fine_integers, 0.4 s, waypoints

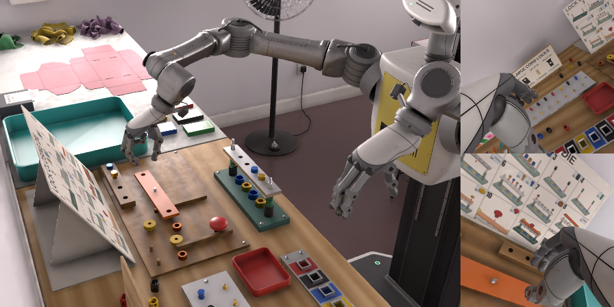R 756 -291 98, -2 0 -100, 98 -18 -2, 33, tips 15 26 134, 26 75 135, 7 75 135, -11 44 71. L 518 319 296, 0 0 -100, -100 0 0, 104, tips 9 10 133, 25 -112 135, 7 -113 135, -11 -113 131. Base. Camera 1088 926 882, -37 -76 -53, -90 44 0
75642,-29089,9764,-23982,-20075,169,3320,1450,2590,13418,2608,7547,13515,695,7511,13546,-1066,4369,7096,51828,31859,29632,22221,-22198,-23,10370,877,991,13309,2491,-11246,13485,652,-11256,13531,-1136,-11314,13133,0,0,0

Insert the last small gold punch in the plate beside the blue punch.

83320,-34840,7333,-24451,-19709,-74,3328,1467,2595,13420,2606,7552,13513,691,7488,13543,-1065,4385,7135,51830,31872,29626,22214,-22193,-27,10370,877,990,13309,2491,-11246,13485,652,-11256,13531,-1136,-11314,13132,-4,0,1
